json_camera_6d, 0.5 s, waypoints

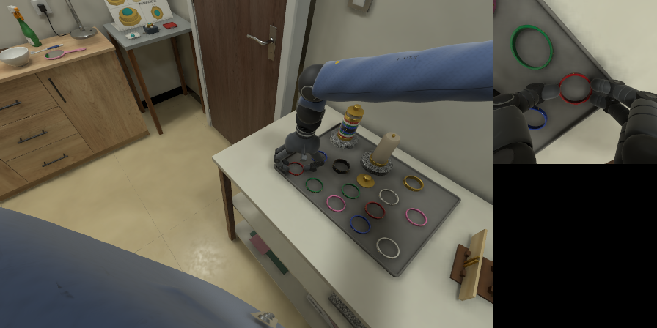R 183 15 881, 1 63 77, -98 -14 12, 49, tips 0 -36 161, 15 35 161, -15 37 165. Camera 703, 0 -64 -77
{"arm": {"position": [0.183, 0.015, 0.881], "rotation": [-0.181, 0.761, -0.623, -0.983, -0.137, 0.119], "gripper": 0.049, "thumb": [0.000, -0.036, 0.161], "index": [0.015, 0.035, 0.161], "middle": [-0.015, 0.037, 0.165]}}

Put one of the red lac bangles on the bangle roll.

{"arm": {"position": [0.190, -0.003, 0.860], "rotation": [-0.181, 0.761, -0.623, -0.983, -0.137, 0.118], "gripper": 0.033, "thumb": [0.000, -0.033, 0.160], "index": [0.015, 0.032, 0.159], "middle": [-0.015, 0.033, 0.162]}}
